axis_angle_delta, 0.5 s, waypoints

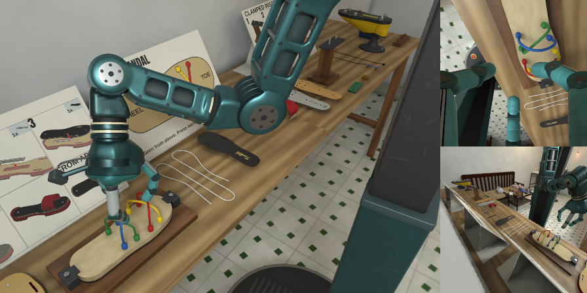R 314 282 186, 3 -6 -100, 51 -86 6, 53, tips 0 -34 152, 30 17 152, -30 17 152. Base. Camera -73 564 669, 42 -67 -62, -85 -52 -1

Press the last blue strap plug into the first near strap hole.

position: -2.0 -1.7 1.0; rotation: 0.88 0.47 0.01 3.6; gripper: 5.3; thumb: 0.0 0.0 0.0; index: 0.0 0.0 0.0; middle: 0.0 0.0 0.0
base: 0.0 0.0 0.0
